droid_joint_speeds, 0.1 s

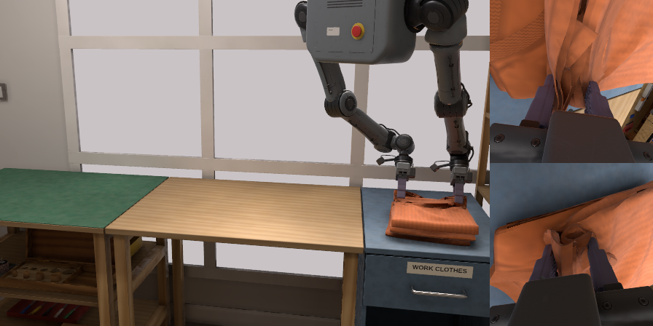R joints 28 -7 -24 32 2 -89 77, 417 -153 877, -41 -28 -87, -72 -48 50, 40. L joints 13 -9 -2 48 -62 -79 9, 314 20 877, -41 -27 -87, -72 -48 50, 40. Torso joints 784. Base. Camera -1351 -1052 1478, 62 75 -24, 77 -64 0

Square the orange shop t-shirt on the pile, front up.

[-0.08, 0.04, -0.01, 0.18, 0.00, -0.08, -0.01, 0.57, -0.04, -0.02, 0.04, 0.07, -0.07, -0.06, 0.05, 0.58, 0.000, 0.000, 0.000, 0.00]
